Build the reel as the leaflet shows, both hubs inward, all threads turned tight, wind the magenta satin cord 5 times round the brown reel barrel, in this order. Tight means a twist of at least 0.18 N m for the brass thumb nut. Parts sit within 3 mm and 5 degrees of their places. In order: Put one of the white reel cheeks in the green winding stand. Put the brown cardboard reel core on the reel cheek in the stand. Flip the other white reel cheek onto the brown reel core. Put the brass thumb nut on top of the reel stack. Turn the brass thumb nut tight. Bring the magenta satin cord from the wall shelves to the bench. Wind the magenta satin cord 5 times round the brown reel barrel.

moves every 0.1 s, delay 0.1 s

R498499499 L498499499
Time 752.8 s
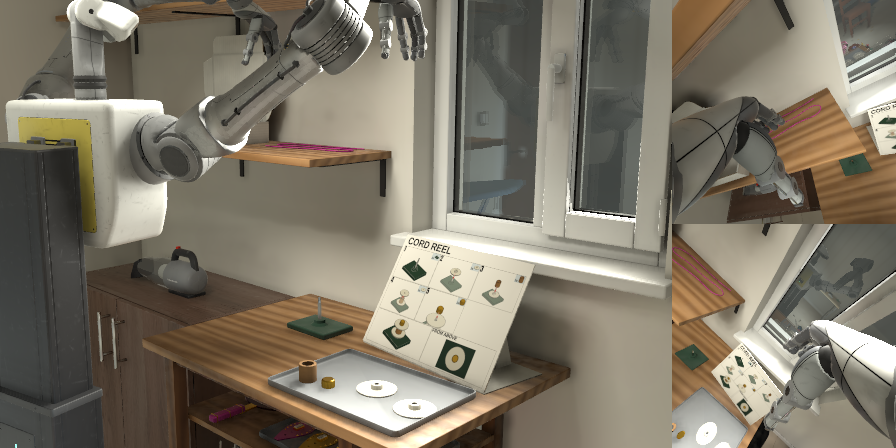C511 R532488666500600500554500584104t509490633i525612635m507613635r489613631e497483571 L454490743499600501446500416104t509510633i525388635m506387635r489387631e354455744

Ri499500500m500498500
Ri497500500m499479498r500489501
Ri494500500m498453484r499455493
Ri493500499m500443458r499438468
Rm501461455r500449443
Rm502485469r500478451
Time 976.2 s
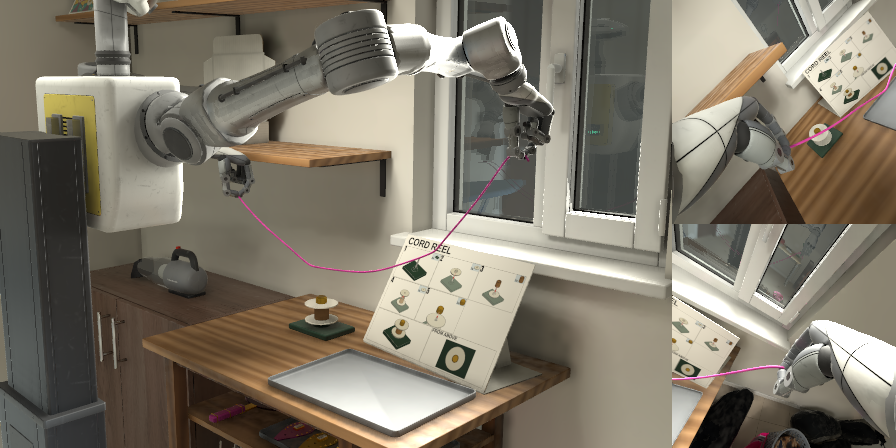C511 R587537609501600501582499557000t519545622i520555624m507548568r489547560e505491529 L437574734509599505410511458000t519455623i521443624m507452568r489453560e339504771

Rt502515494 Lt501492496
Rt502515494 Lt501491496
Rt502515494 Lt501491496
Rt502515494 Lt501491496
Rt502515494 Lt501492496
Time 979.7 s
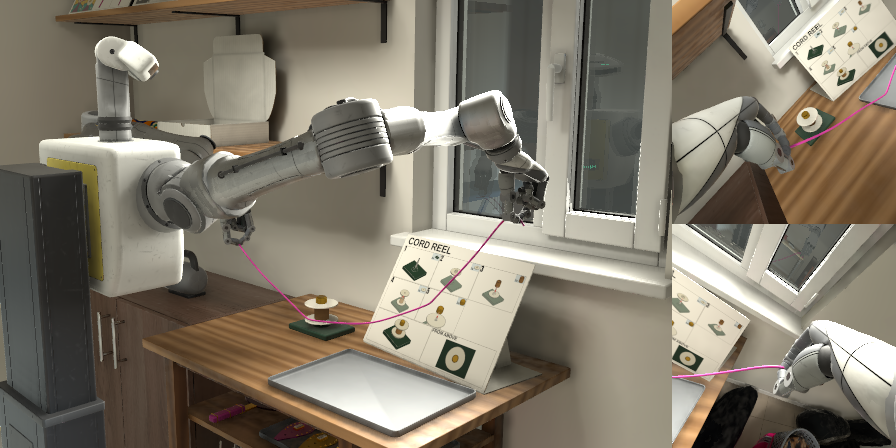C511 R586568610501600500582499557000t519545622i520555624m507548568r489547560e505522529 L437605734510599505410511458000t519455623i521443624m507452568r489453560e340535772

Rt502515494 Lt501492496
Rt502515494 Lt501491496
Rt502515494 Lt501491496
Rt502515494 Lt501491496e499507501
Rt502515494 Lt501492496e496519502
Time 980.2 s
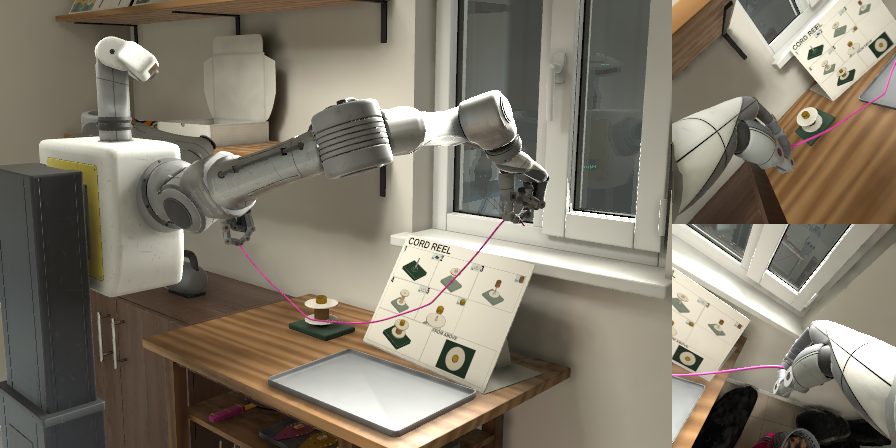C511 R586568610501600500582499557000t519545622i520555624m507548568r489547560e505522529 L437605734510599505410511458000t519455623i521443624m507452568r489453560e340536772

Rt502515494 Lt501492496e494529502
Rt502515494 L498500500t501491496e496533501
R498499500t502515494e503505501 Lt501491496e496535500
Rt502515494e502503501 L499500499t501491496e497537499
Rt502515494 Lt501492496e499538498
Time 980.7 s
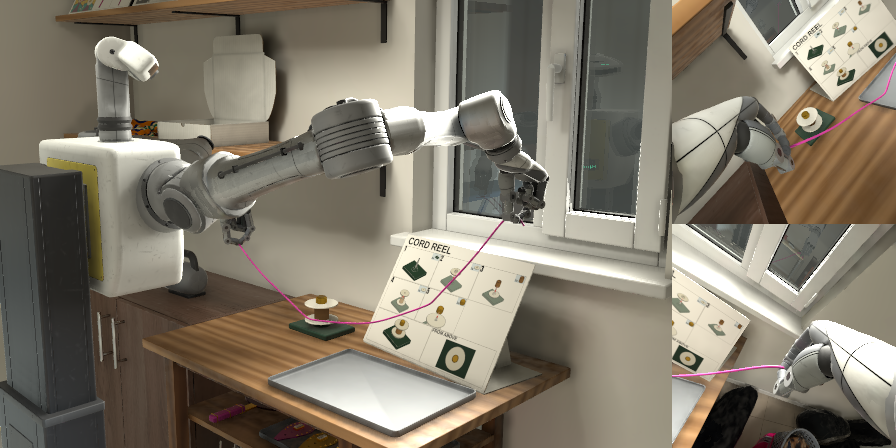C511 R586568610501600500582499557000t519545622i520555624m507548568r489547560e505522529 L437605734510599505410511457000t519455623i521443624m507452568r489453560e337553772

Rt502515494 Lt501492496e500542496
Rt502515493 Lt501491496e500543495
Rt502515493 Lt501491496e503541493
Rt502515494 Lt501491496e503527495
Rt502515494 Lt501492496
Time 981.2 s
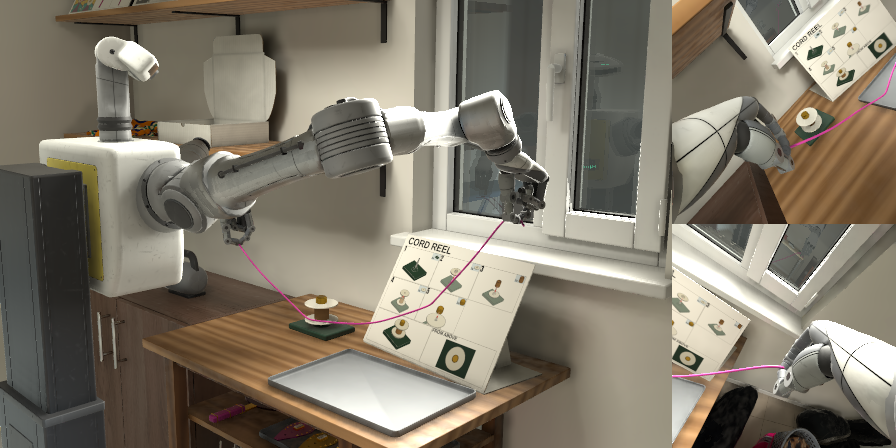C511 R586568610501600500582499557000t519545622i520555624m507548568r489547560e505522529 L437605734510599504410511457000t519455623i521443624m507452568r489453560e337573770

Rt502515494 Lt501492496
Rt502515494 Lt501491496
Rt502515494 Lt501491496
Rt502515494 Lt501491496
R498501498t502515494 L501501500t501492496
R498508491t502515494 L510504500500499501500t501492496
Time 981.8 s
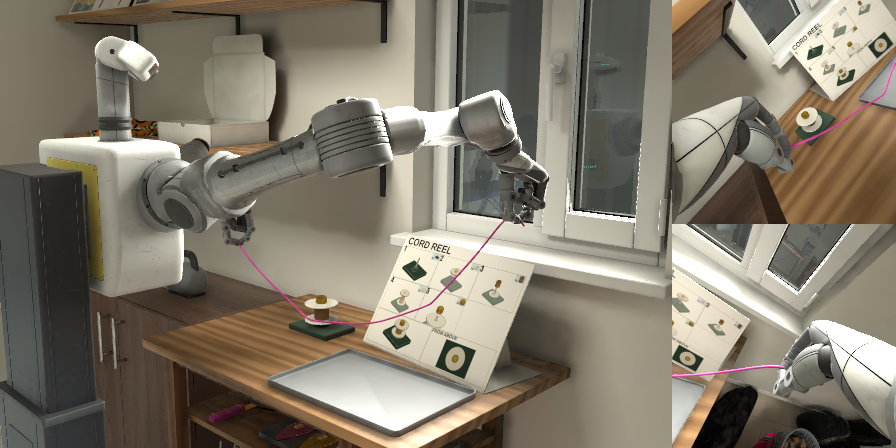C511 R586568610501600500582499557000t519545622i520555624m507548568r489547560e505521529 L437605734510599505410511457000t519455623i521443624m507452568r489453560e338573769

R499518482500501500500t502515494 L521508501499498501500t501491496
R501528474t502515494 L534512501499497501500t501491496
R501535467500501500500t502515494 L543516502499496501500t501491496
R501538463500502500500t502515493 L548517502499495501500t501492496
R500539463t502515493 L549517502500495501500t501492496e551520491
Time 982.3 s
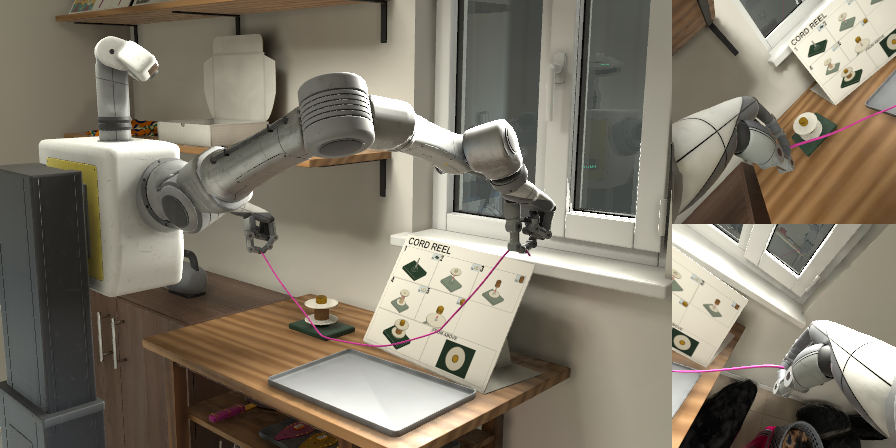C511 R587584595500600500583500556000t519545622i520555624m507548568r489547560e498512528 L457612735507600503413507451000t519455623i521443624m507452568r489453560e359582769

R500539463500502500500t502515494 L550518501500495501500t501491496e550518488
R500539462t502515494 L549518501499495501500t501491496e548514486
R500539462500501500500t502515494 L549518502499495501500t501492496e546511485
R500539463500502500500t502515494 L549518503500495501500t501492496e545509483
R501539463t502515494 L550518503500495500500t501491496e544507481
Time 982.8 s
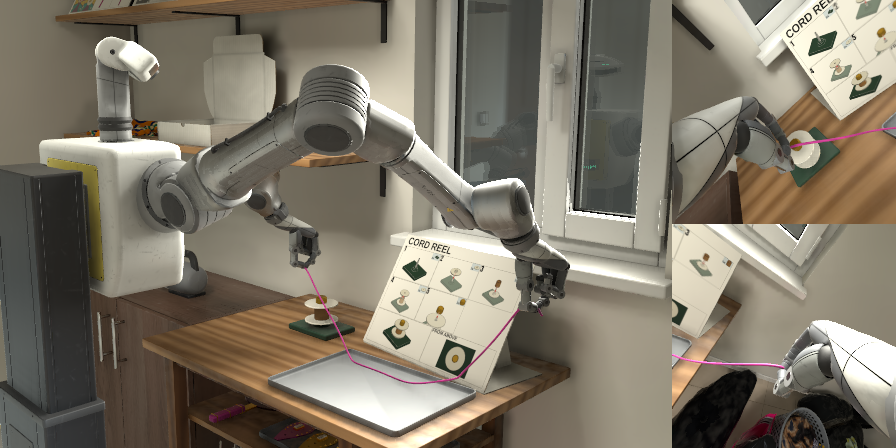C511 R589607575500600500585500553000t519545622i520555624m507548568r489547560e498513527 L484623737502600501418502444000t519455622i521443624m507452568r489453560e385589762

R500538464t502515494 L549518504500494500500t501491496e542505480
R500537465499501500500t502515494 L546520506499494501500t501492496e540504479
R500532468499502500500t502515494 L540522511499494500500t501492496e533504480
R500524476t502515493 L527525519500495499500t501492496e519506485
R499514485t502515493 L514527526t501491496e506508492
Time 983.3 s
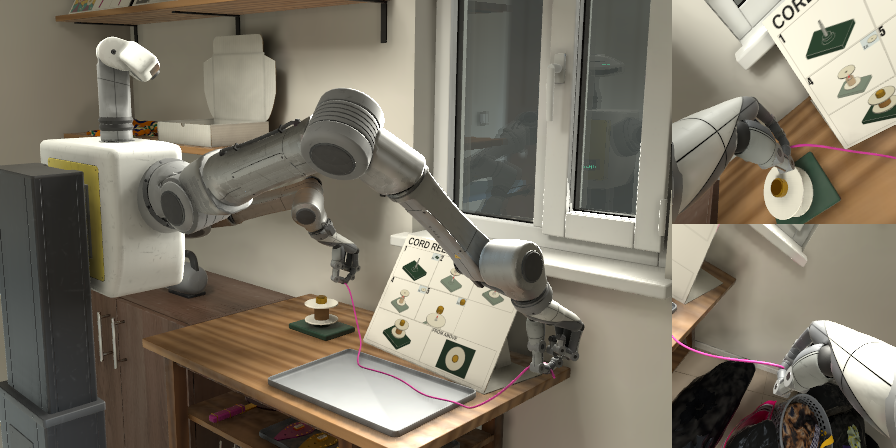C511 R590626558500600500586500552000t519545622i520555624m507548568r489547560e501521526 L507635742499600499424499435000t519455622i521443624m507452568r489453560e403591752

R498505493t502515494 L501526530501498498500t501491496e496508498
Rt502515494 L492523532500499498500t501492496e489508502
Rt502515494 L487517530500504499500t501492496e483506506
R498499501t502515494 L483511526500506499500t501492496
R497499503t502515494 L479506521500502499500t501492496
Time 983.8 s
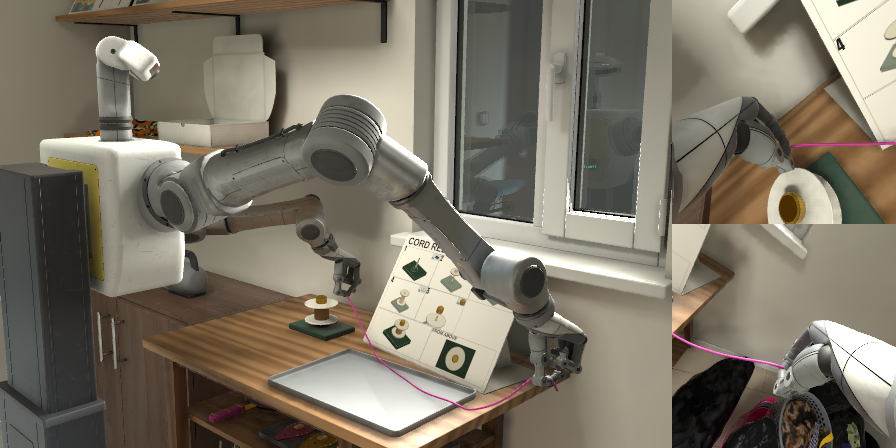C511 R590627556500600500586500551000t519545622i520555624m507548568r489547560e502522526 L505646756499600500422499438000t519455622i521443624m507452568r489453560e399594753

R496499505t502515493 L475503518500496499500t501492496
R494499509t502515493 L472503514500494499500t501491496
R492500512500498500500t502515494 L471502511499494498500t501491496
R490502512500495500500t502515494 L469503507495498496500t501492496e467510506
R489503511501493499500t502515494 L468503504492501494500t501492496
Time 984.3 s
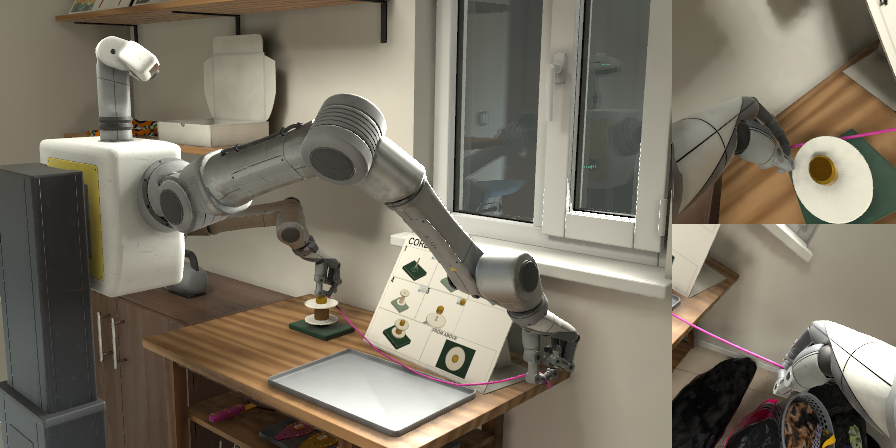C511 R588628560499600499585501553000t519545622i520555624m507548568r489547560e502522526 L492648763502600498426501433000t519455622i521443624m507452568r489453560e385595758

R488505513501492499500t502515494 L471505506490501492500t501492496
R487505515500492500500t502515494 L475507510489500490500t501491496
R487506516500491501500t502515493 L481509515487498489500t501491496
R487506518500490500500t502515493 L486510519486497488500t501492496
R487506518500490500500t502515494 L489512521486497487500t501492496
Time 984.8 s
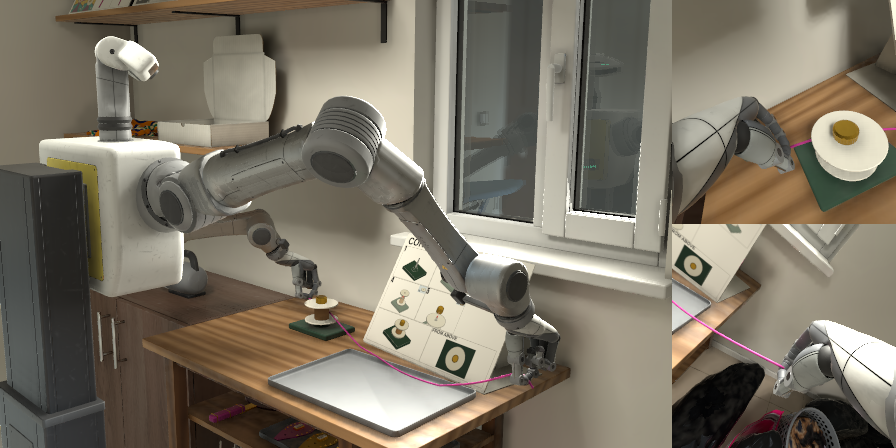C511 R581632569500600500574500568000t519545622i520555624m507548568r489547560e502523526 L479652769521595477427500432000t519455622i521443624m507452568r489453560e362602759

R487506516500491500500t502515494 L490513520487497487500t501492496
R488505513500492500500t502515494 L492513518487498488500t501491496
R490503510500494500500t502515494 L494512514489499489500t501491496
R493502507501496500500t502515494 L496510510492499491500t501492496
R496501505501497501500t502515493 L497507505494499493500t501492496
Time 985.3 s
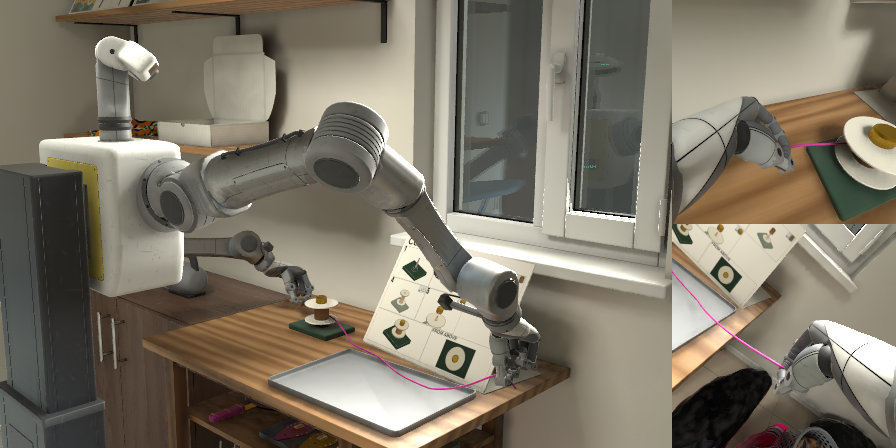C511 R576635575500600500564500577000t519545622i520555624m507548568r489547560e503525526 L476658777540582459428499430000t519455622i521443624m507452568r489453560e355609754

Rt502515493 L498503502t501492496
Rt502515494 Lt501491496
Rt502515494 Lt501491496
Rt502515494 Lt501492496
Rt502515494 Lt501492496
Rt502515494 Lt501492496
R499498499t502515493 Lt501491496
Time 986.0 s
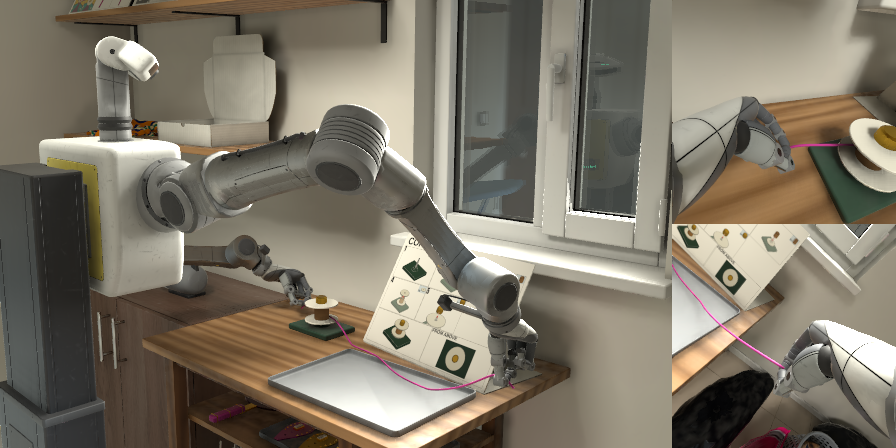C511 R576635576499600500563500577000t519545622i520555624m507548568r489547560e503526526 L476659777543580457429500430000t519455622i521443624m507452568r489453560e355611753

R500498499t502515493 L500499500t501491496
Rt502515494 Lt501492496
Rt502515494 Lt501492496
Rt502515494 Lt501492496
Rt502515494 Lt501491496
Rt502515494 Lt501491496
Rt502515493 Lt501492496
Rt502515493 Lt501492496
Rt502515494 Lt501492496
R498499502499498499500t502515494 Lt501491496
R497501507499494499500t502515494 Lt501491496
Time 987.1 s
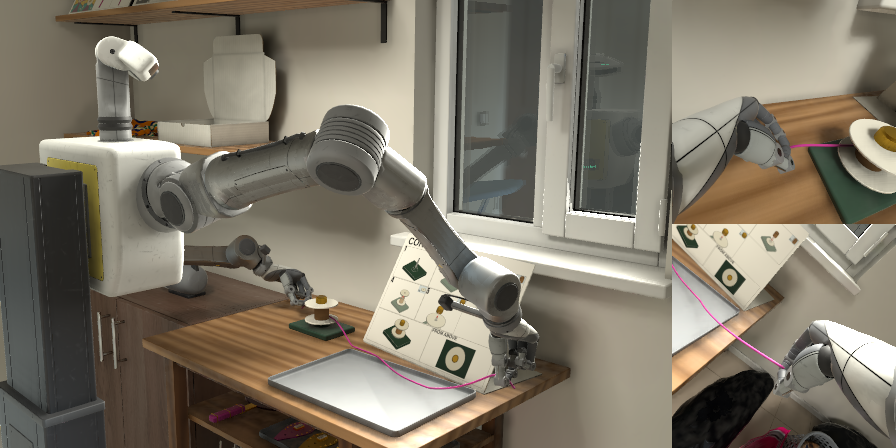C511 R576635576499600500563500577000t519545622i520555624m507548568r489547560e503526526 L476659777543580457429500430000t519455622i521443624m507452568r489453560e355611753

R496503513500490500500t502515494 Lt501492496
R495504519500486500500t502515494 Lt501492496
R495504524501483500500t502515493 Lt501492496
R495504525501481500500t502515493 Lt501491496
R494505526500480500500t502515494 Lt501491496
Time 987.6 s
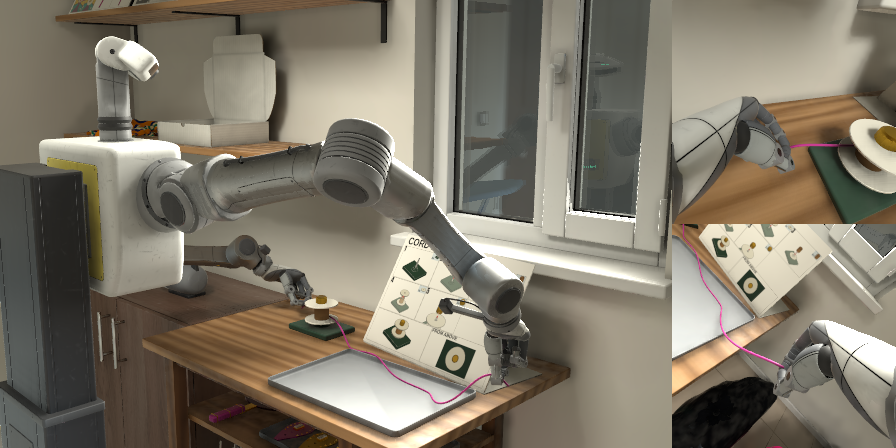C511 R574637584500600500546500589000t519545622i520555624m507548568r489547560e506531527 L476659777543580457429500430000t519455622i521443624m507452568r489453560e355611753

R493505526500481500500t502515494 Lt501492496
R493504526500481500500t502515494 Lt501492496
R492504526500481500500t502515494 Lt501492496
R490503528500483500500t502515494 Lt501491496
R487503532500485500500t502515493 Lt501491496
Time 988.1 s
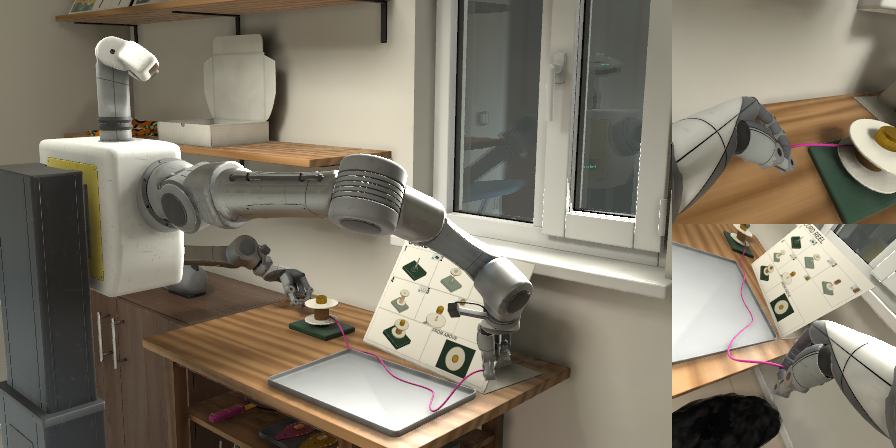C511 R571640598500600500511500599000t519545622i520555624m507548568r489547560e511544530 L476659777543580457429500430000t519455622i521443624m507452568r489453560e355611753

R483502538500490500500t502515493 Lt501492496
R478502545t502515494e511511513 Lt501492496
R474500549500499500500t502515494e512509514 Lt501492496
R471499550t502515494e511508514 Lt501491496
R470499549t502515493 Lt501491496
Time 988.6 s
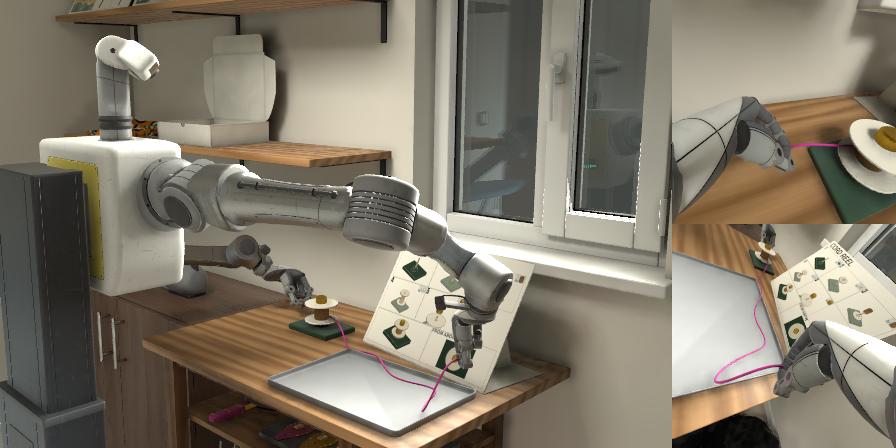C511 R560642622500600499495501600000t519545622i520555624m507548568r489547560e517551537 L476659777543580457429500430000t519455622i521443624m507452568r489453560e355611753

R470498549t502515493 L499498499t501492496
R470498548t502515494 Lt501492496
R471498548t502515494 Lt501492496
R471499549t502515494 Lt501491496
R471499549t502515493 Lt501491496
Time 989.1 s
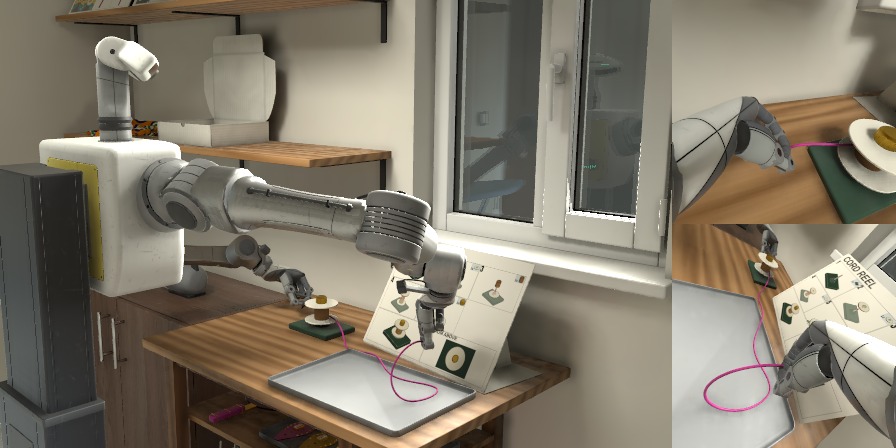C511 R546642646500600499495501600000t519545622i520555624m507548568r489547560e522559545 L476659777543580457429500430000t519455622i521443624m507452568r489453560e355611753

R471499548501500500500t502515493 Lt501492496
R471499548t502515494 Lt501492496
R471499548t502515494 Lt501492496
R471499548t502515494 Lt501492496
R471499548t502515494 Lt501492496
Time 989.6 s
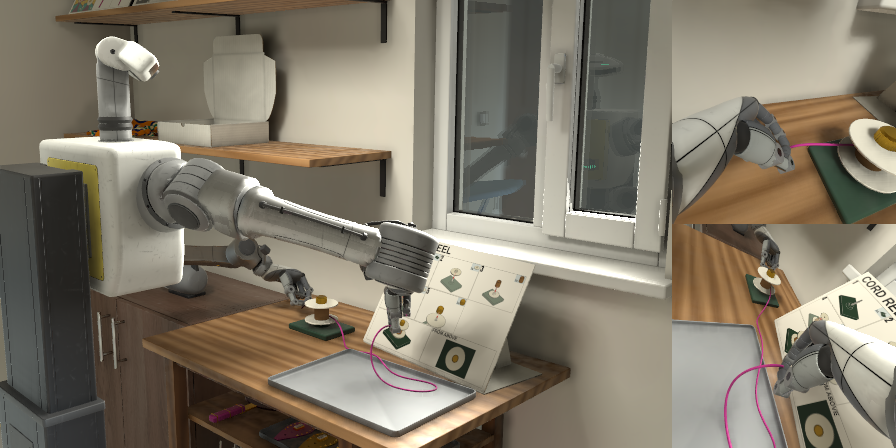C511 R529642675500600500495500600000t519545622i520555624m507548568r489547560e527578566 L476659777543580457429500430000t519455622i521443624m507452568r489453560e355611753

R471498549t502515494 Lt501491496
R471498549t502515493 Lt501491496
R471498548t502515493 Lt501492496
R470499547t502515494e496516551 Lt501492496
R470499546t502515494e494513551 Lt501492496
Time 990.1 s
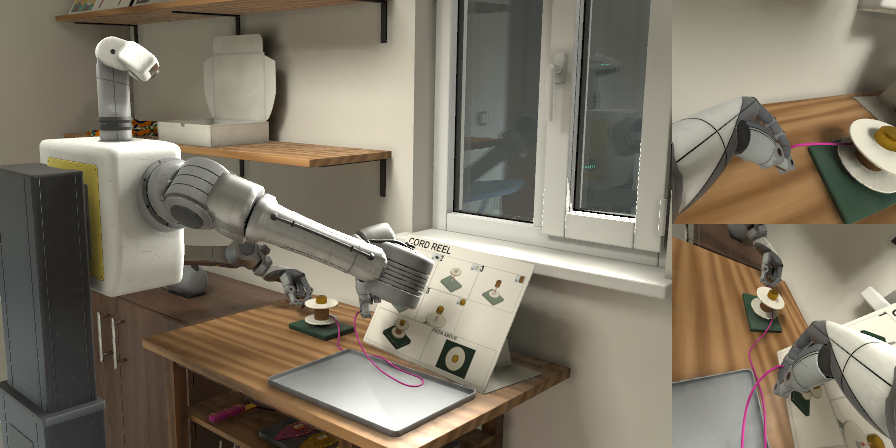C511 R514642702500600499495501600000t519545622i520555624m507548568r489547560e526589592 L476659777543580457429500430000t519455622i521443624m507452568r489453560e355611753

R469499544t502515494 Lt501492496
R468499539t502515494 Lt501492496
R467498535t502515494 Lt501492496
R465499532t502515493 Lt501492496
R464499531501499500500t502515493 Lt501492496
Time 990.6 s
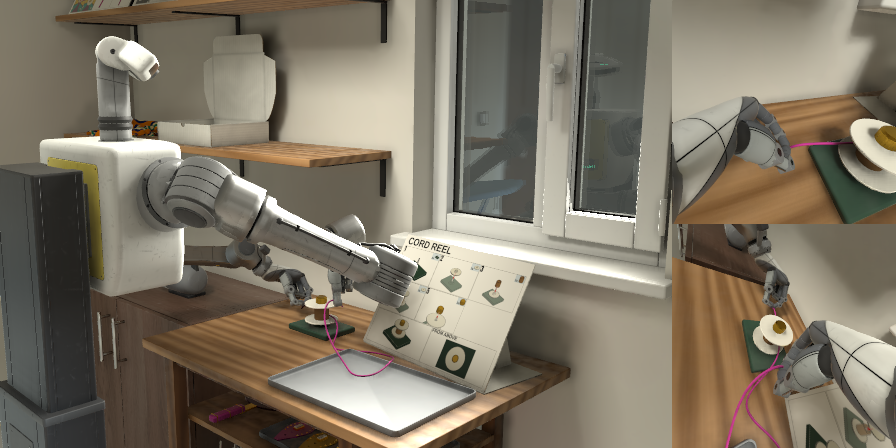C511 R498642722500600499495501600000t519545622i520555624m507548568r489547560e522594612 L476659778543580457429500430000t519455622i521443624m507452568r489453560e355611753

R463499530501496500500t502515494 Lt501492496
R465501530501493500500t502515494 Lt501492496
R469502531501493499500t502515494 Lt501492496
R474502533501495500500t502515494 Lt501492496
R481503536t502515494 Lt501492496
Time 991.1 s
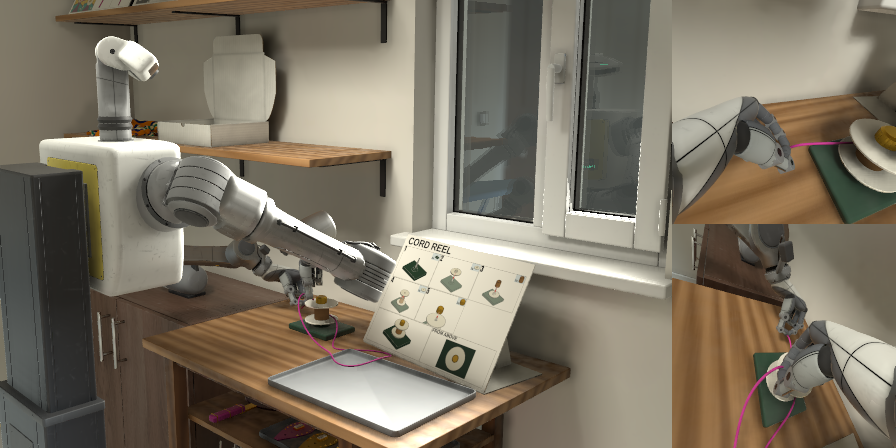C511 R478643742500600500486500599000t519545622i520555624m507548568r489547560e510597636 L476659778543579457429500430000t519455622i521443624m507452568r489453560e355611753

R493505536500501500500t502515493e481494535 Lt501492496
R504506536501505500500t502515493e481493532 Lt501492496
R515506533501508500500t502515494 Lt501492496
R524506527501511499500t502515494 Lt501492496
R531504519502514499500t502515494 Lt501492496
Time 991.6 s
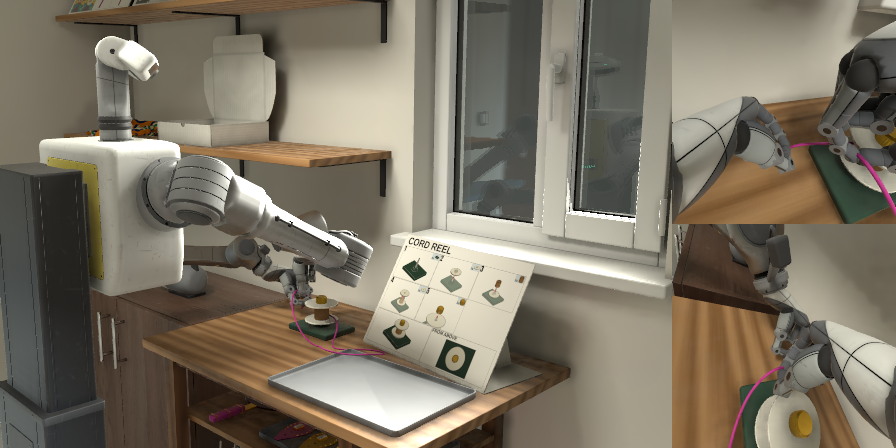C511 R478646762499600499493501600000t519545622i520555624m507548568r489547560e500594651 L476659778543579457429500430000t519455622i521443624m507452568r489453560e355611753

R537502511502516499500t502515494 Lt501492496
R539501501501518499500t502515494 Lt501492496
R536500491501519500500t502515494 Lt501492496
R531498482501519500500t502515493
R527498476500520499500t502515493
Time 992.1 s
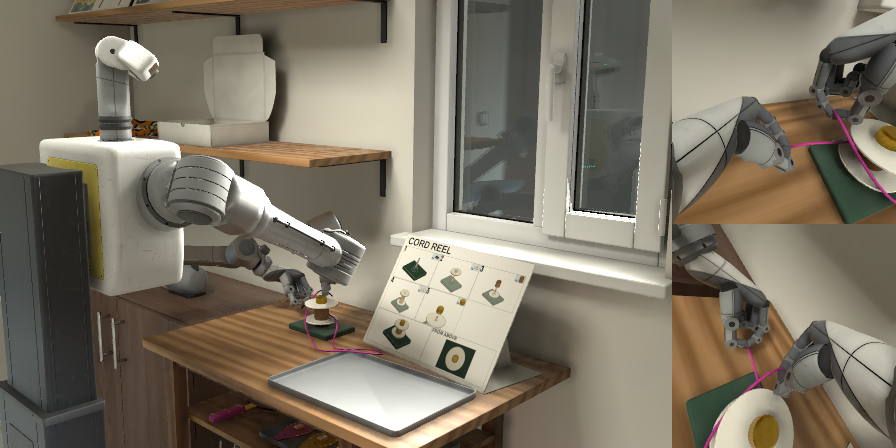C511 R496648764499600500524501597000t519545622i520555624m507548568r489547560e500596650 L476659778543579457429500430000t519455622i521443624m507452568r489453560e355611753

R523497471500519499500t502515494e510509481
R518499466500518499500t502515494e511511477
R515501462500517500500t502515494e510513474
R511503459500515500500t502515494
R506503456499512500500t502515494
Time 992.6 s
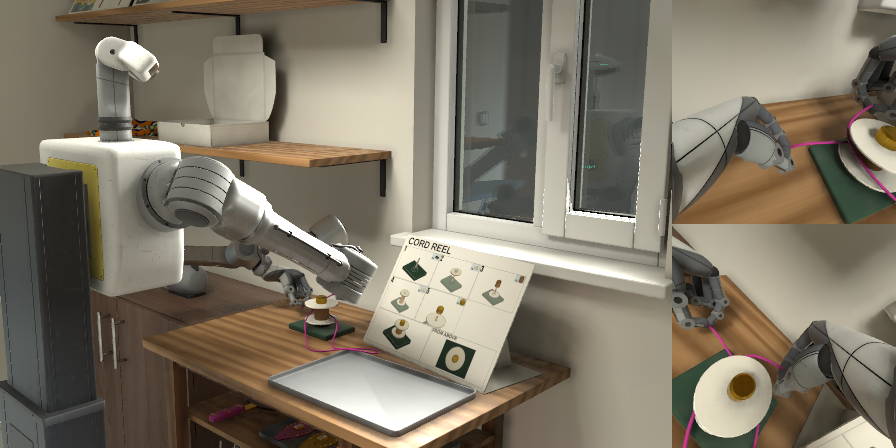C511 R506647750500600501552500585000t519545622i520555624m507548568r489547560e505602639 L476659778543579457429500430000t519455622i521443624m507452568r489453560e355611753

R503503452499507500500t502515494
R504502450499503500500t502515494
R507502449499502500500t502515493
R514502449499502500500t502515493e513502456
R522501449t502515494e515496454
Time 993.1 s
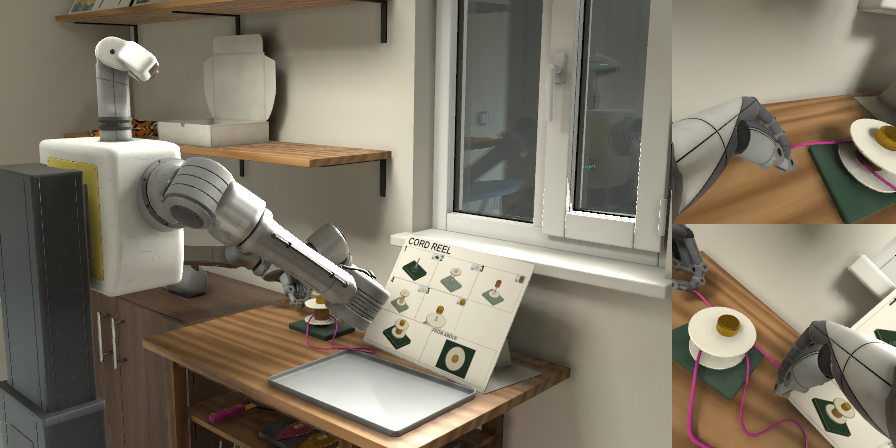C511 R509649726500600501563499578000t519545622i520555624m507548568r489547560e510609618 L476659778543579457429500430000t519455622i521443624m507452568r489453560e355611753

R528501449499501500500t502515494e514493452
R530501449t502515494e512492451
R530500450t502515494e510490452
R529500450499501501500t502515494e508487452
R529500451t502515494e506484453
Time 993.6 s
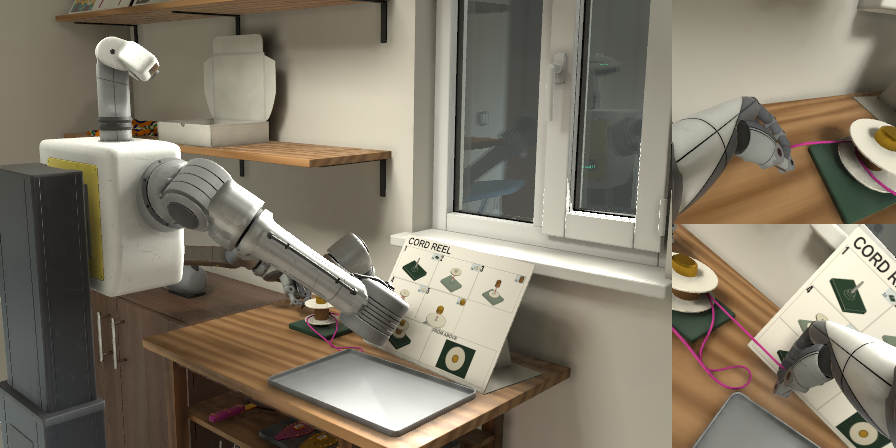C511 R523650699500600500564499577000t519545622i520555624m507548568r489547560e517606591 L476659777543579457429500430000t519455622i521443624m507452568r489453560e355611753

R529500451500501500500t502515493e503483454
R529500452500501500500t502515493e501482456
R527500454t502515494e500481460
R523500461500501500500t502515494e500482468
R517500472t502515494
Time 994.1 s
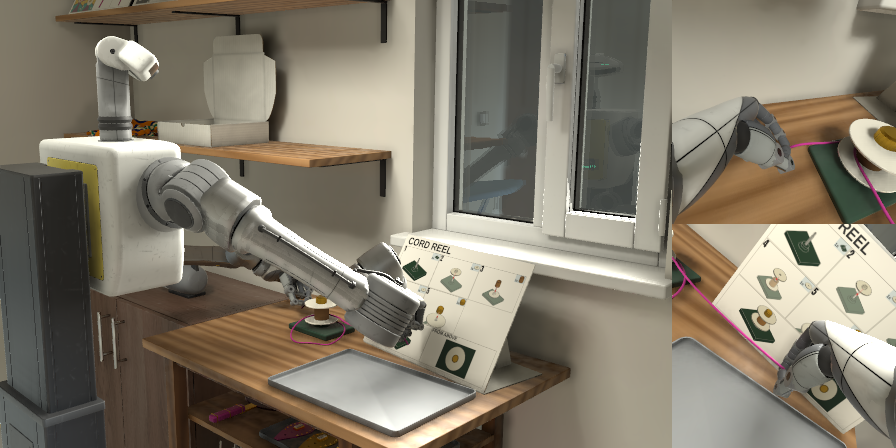C511 R541650672500600500566500576000t519545622i520555624m507548568r489547560e518595561 L476659777543579457429500430000t519455622i521443624m507452568r489453560e355611753

R509499484t502515494 L499499500
R503499493t502515494
Rt502515493
Rt502515493
Rt502515494
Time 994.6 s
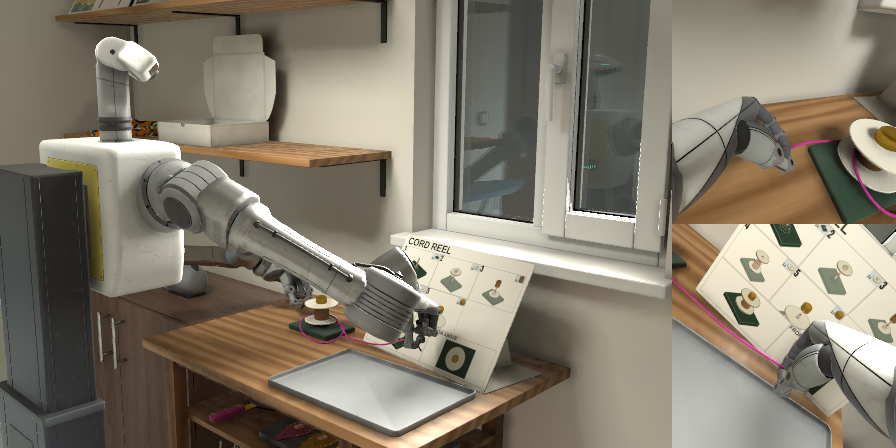C511 R544650666500600500566500575000t519545622i520555624m507548568r489547560e518593558 L476659777543580457429500430000t519455622i521443624m507452568r489453560e355611753

Rt502515494
Rt502515494
Rt502515493
Rt502515493
Rt502515494
Rt502515494 L501497499502500501500
Rt502515494 L503493498504501504500
Rt502515494 L506489496507502507500
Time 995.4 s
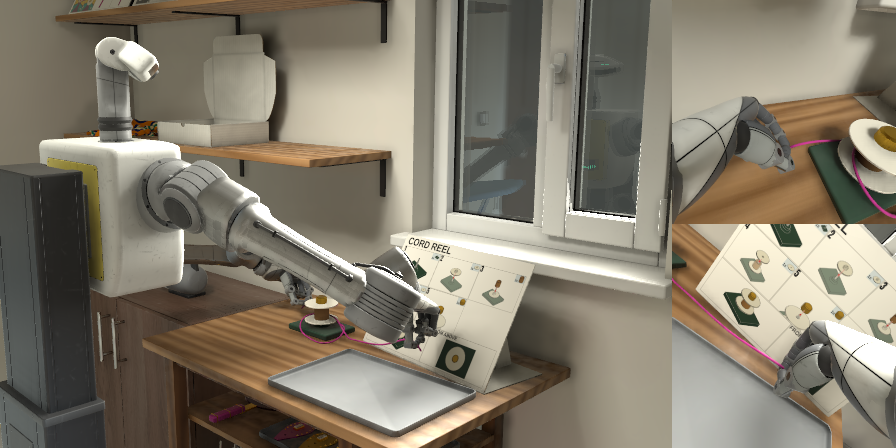C511 R544650666500600500566500575000t519545622i520555624m507548568r489547560e518593558 L477658777540582459429500430000t519455622i521443624m507452568r489453560e356610754

Rt502515494 L510485495510503509500t501492497
Rt502515493 L512484495512503511500t501492497
Rt502515493 L513482494513503512500
Rt502515494 L513482492513503512500t501492496e527481508
Rt502515494 L514482490513503512500t501492496
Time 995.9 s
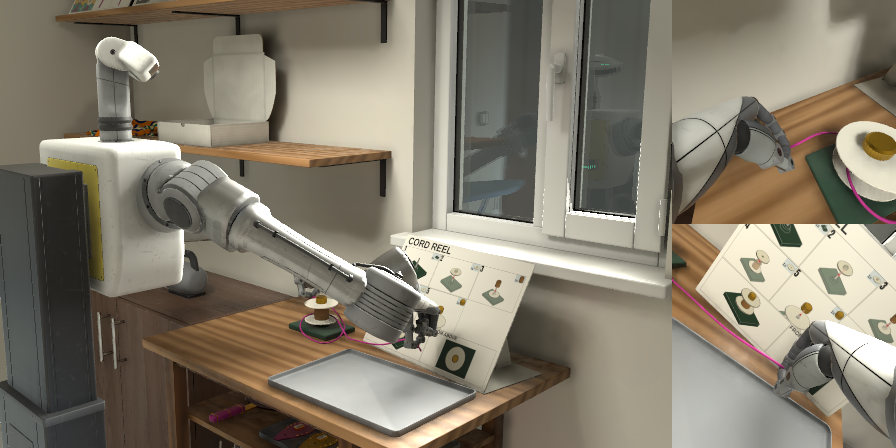C511 R544650666500600500566500575000t519545622i520555624m507548568r489547560e518593558 L482651775524594474425500433000t519454623i521443624m507452568r489453560e363600760

Rt502515494 L516482486514504511500t501492496
Rt502515493 L518482482514504511500t501492496
Rt502515493 L519482479514504511500
Rt502515494 L519482477515504511500t501492497
Rt502515494 L519483477515504511500t501492497
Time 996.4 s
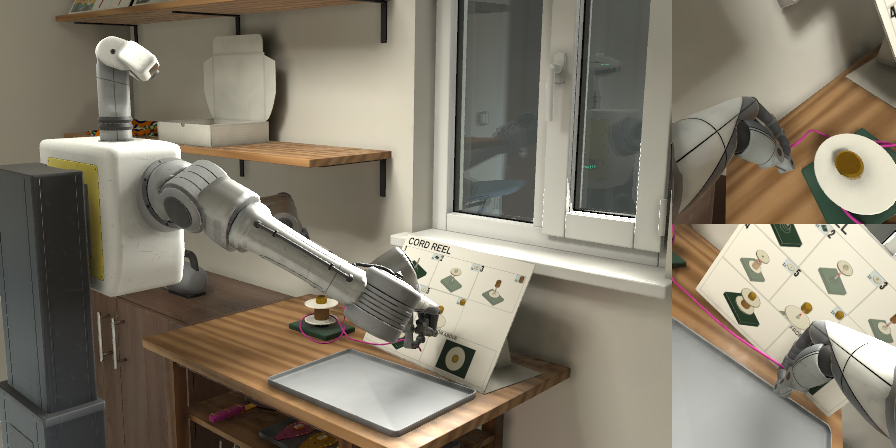C511 R544650666500600500566500575000t519545622i520555624m507548568r489547560e518593558 L491643768503600498421501439000t519454622i521443624m507452568r489453560e380591762

Rt502515494 L519484477514504511500t501492497e543486489
Rt502515493 L518485477513504510500e542487487
Rt502515493 L517486478513504510500t501492497i501509495e541482487
Rt502515494 L514488483511503508500t501492497e535479489
Rt502515494 L510490488507502506500e526482491
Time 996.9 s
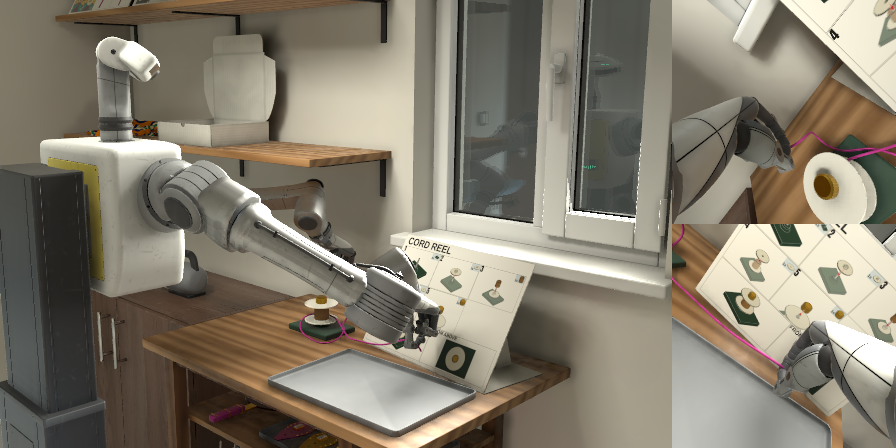C511 R545650666500600500566500575000t519545622i520555624m507548568r489547560e518593558 L502635757484595525417501445000t519454623i521443625m507452568r489453560e404579757

Rt502515494 L504494493504501503500e516489494
Rt502515493
Rt502515493
Rt502515494
Rt502515494 L499499500
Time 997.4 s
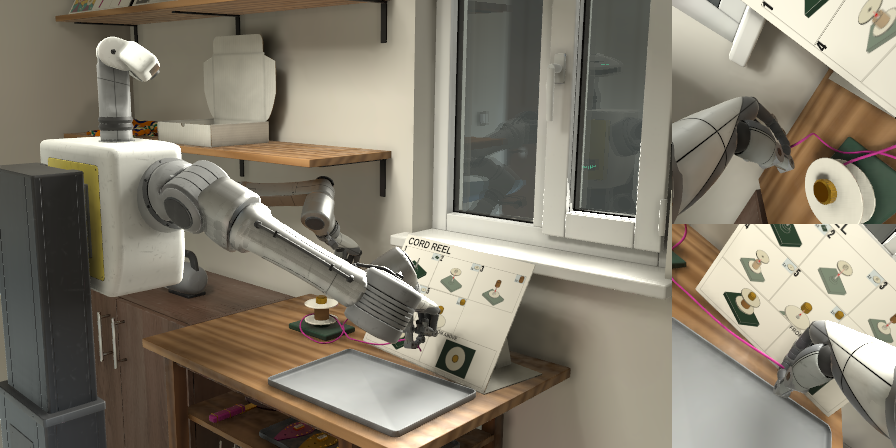C511 R544650666500600500566500575000t519545622i520555624m507548568r489547560e518593558 L503633755481594529416500446000t519454623i521443625m507452568r489453560e408576756

Rt502515494
R502499495t502515493
R505498488t502515493
R508498480t502515494
R511498475t502515494
R513497474t502515494
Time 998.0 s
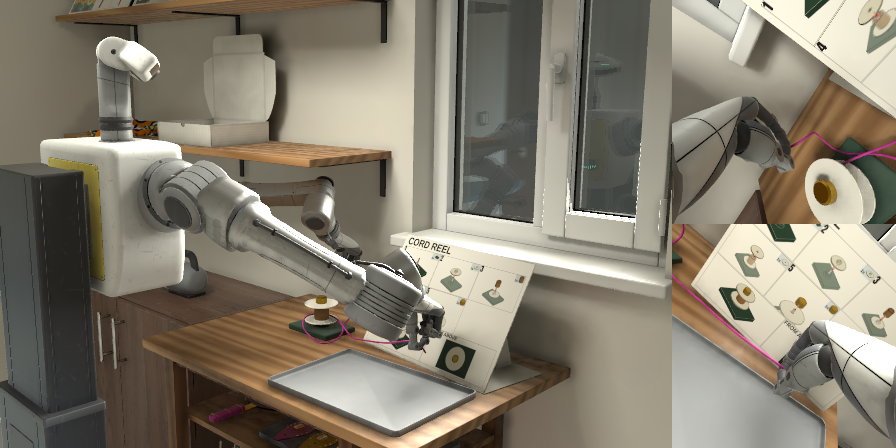C511 R547650661500600500566500575000t519545622i520555624m507548568r489547560e518590553 L503633755482594529416500446000t519454623i521443625m507452568r489453560e408576756

R513497474t502515493
R512497474t502515493
R513497474t502515494
R511497477t502515494
R508498481t502515494
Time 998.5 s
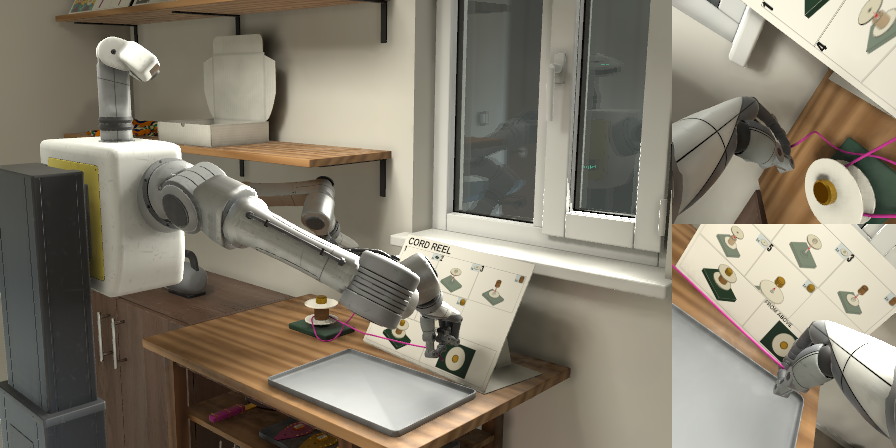C511 R555649647500600500566500575000t519545622i520555624m507548568r489547560e516581543 L503633755482594529416500446000t519454623i521443625m507452568r489453560e408576756

R505498487t502515493
R502499494t502515493
Rt502515494
Rt502515494
Rt502515494
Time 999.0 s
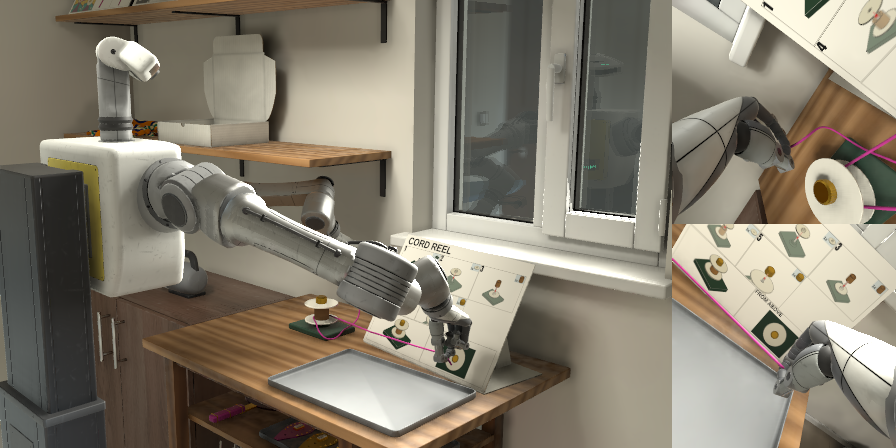C511 R558649641500600500566500575000t519545622i520555624m507548568r489547560e515577539 L503633755482594529416500446000t519454623i521443625m507452568r489453560e408576756

Rt502515493
Rt502515493
R498499501t502515494
Rt502515494
Rt502515494
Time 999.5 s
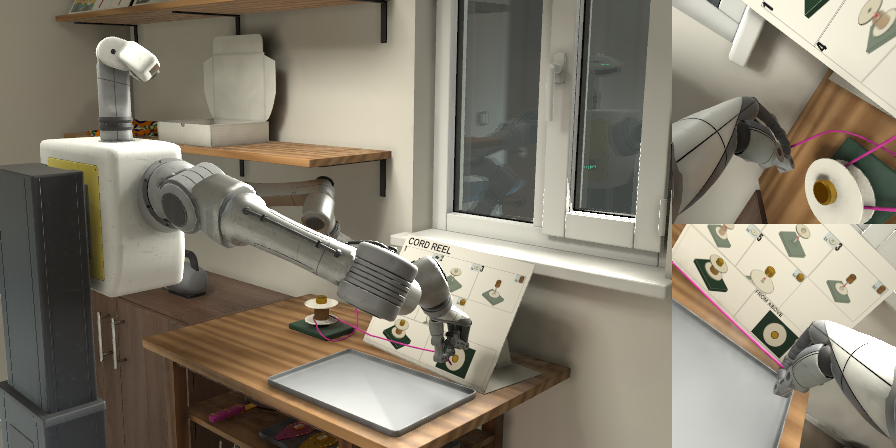C511 R558649641500600500566500575000t519545622i520555624m507548568r489547560e515578539 L503633755482594529416500446000t519454623i521443625m507452568r489453560e408576756

Rt502515493
Rt502515493
Rt502515494
R499498498t502515494
R502498493t502515494
R505498487t502515493
R507498484t502515493
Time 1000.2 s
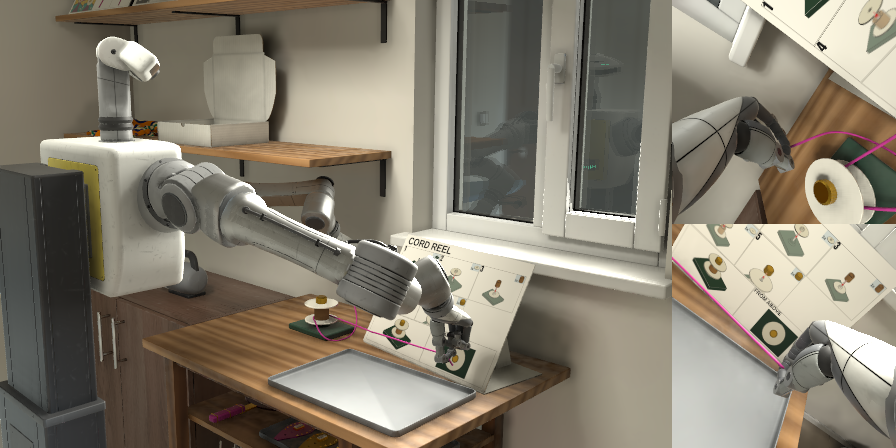C511 R559649639500600500566500575000t519545622i520555624m507548568r489547560e514576538 L503633755482594529416500446000t519454623i521443625m507452568r489453560e408576756

R508498483t502515494
R507498484t502515494
R505498487t502515494
R502498493t502515493
Rt502515493
